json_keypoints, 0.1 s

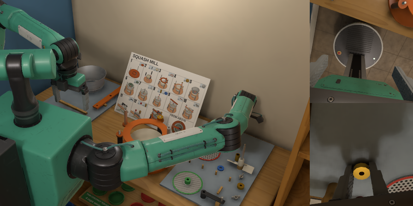R 713 -481 26, -7 19 -98, -93 -37 0, 27. L 285 18 327, 1 0 -100, 0 -100 0, 110. Base. Camera -575 -683 1108, 74 33 -58, 42 -91 3
{"right": {"points": [722.0, -503.3, 143.6, 734.8, -471.8, 26.2, 691.4, -489.2, 26.1]}, "left": {"points": [284.4, 18.7, 447.5, 285.3, -46.7, 327.7, 285.2, 83.3, 327.3]}, "base": [0.0, 0.0, 0.000]}

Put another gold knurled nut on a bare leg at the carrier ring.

{"right": {"points": [711.2, -495.3, 171.6, 711.4, -468.7, 54.1, 692.9, -476.9, 54.0]}, "left": {"points": [284.6, 18.6, 447.5, 285.5, -46.9, 327.7, 285.4, 83.1, 327.2]}}
